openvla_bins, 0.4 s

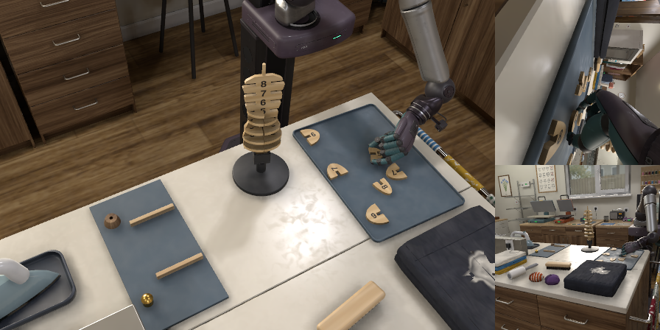R 345 -33 1433, -82 35 46, -5 75 -66, 26, tips 14 20 124, 15 77 125, 7 44 64, -10 42 57, -21 41 51. Base. Camera 1950, 1 -66 -75

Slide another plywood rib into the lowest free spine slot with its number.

102 106 94 128 126 126 29 128 128 128 128 128 128 128 129 128 128 128 128 128 128 128 128 128 128
